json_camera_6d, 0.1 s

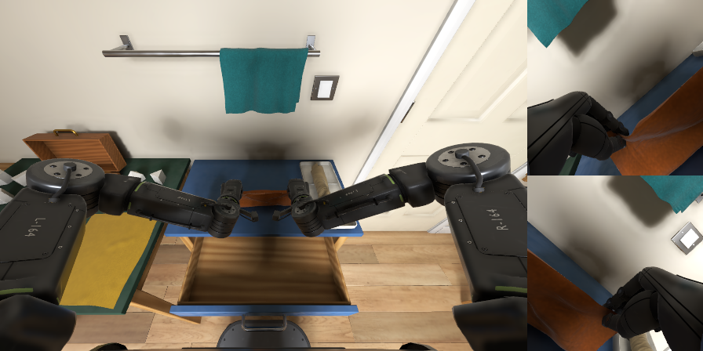R 98 60 632, 0 27 96, 0 -96 27, 0, tips 13 31 104, 21 42 106, 3 43 105, -9 36 47, -18 35 43. L -89 63 631, 0 27 96, 0 96 -27, 0, tips 12 -35 104, 21 -42 106, 5 -43 106, -8 -36 47, -18 -35 43. Base. Head 0 46. Camera 1384, 0 -69 -72
{"right": {"position": [0.098, 0.060, 0.632], "rotation": [-1.000, 0.000, -0.005, -0.001, -0.963, 0.268], "gripper": 0.000, "thumb": [0.013, 0.031, 0.104], "index": [0.021, 0.042, 0.106], "middle": [0.003, 0.043, 0.105], "ring": [-0.009, 0.036, 0.047], "little": [-0.018, 0.035, 0.043]}, "left": {"position": [-0.089, 0.063, 0.631], "rotation": [1.000, -0.005, 0.001, 0.005, 0.962, -0.272], "gripper": 0.000, "thumb": [0.012, -0.035, 0.104], "index": [0.021, -0.042, 0.106], "middle": [0.005, -0.043, 0.106], "ring": [-0.008, -0.036, 0.047], "little": [-0.018, -0.035, 0.043]}, "base": [0.000, 0.000, 0.000], "head": [-0.001, 0.803]}

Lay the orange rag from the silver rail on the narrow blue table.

{"right": {"position": [0.098, 0.086, 0.633], "rotation": [-1.000, -0.001, -0.005, -0.001, -0.948, 0.319], "gripper": 0.000, "thumb": [0.016, 0.057, 0.092], "index": [0.015, 0.027, 0.099], "middle": [0.004, 0.031, 0.098], "ring": [-0.009, 0.036, 0.047], "little": [-0.019, 0.035, 0.043]}, "left": {"position": [-0.089, 0.087, 0.633], "rotation": [1.000, -0.005, 0.001, 0.005, 0.947, -0.322], "gripper": 0.000, "thumb": [0.015, -0.058, 0.092], "index": [0.015, -0.027, 0.098], "middle": [0.004, -0.029, 0.097], "ring": [-0.008, -0.036, 0.047], "little": [-0.017, -0.034, 0.043]}, "base": [0.000, 0.000, 0.000], "head": [-0.001, 0.803]}
